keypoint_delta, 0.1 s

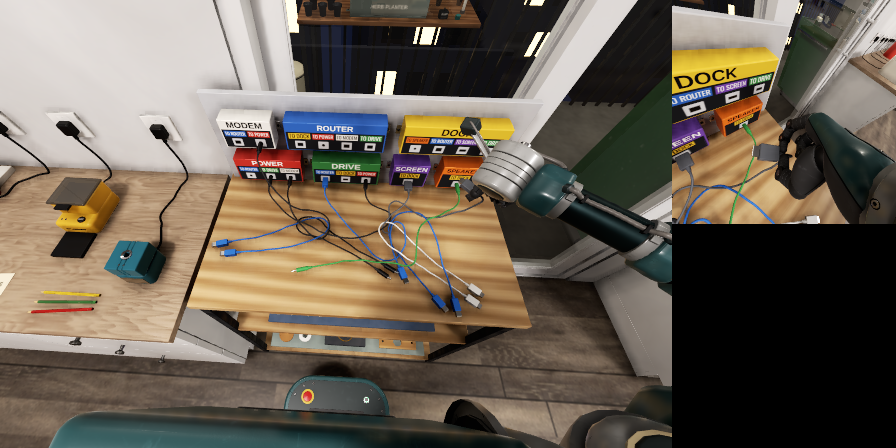R 316 489 388, -13 96 23, 91 2 42, 0, tips 17 38 107, 23 52 108, 7 45 62, -10 43 56, -22 42 50. Base. Head 3 57. Camera 665, 0 84 54, 100 0 0

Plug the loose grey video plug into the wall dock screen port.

R494499507505501505516501501t502508496i497494496r500499500l501500500 B500500500 E499500
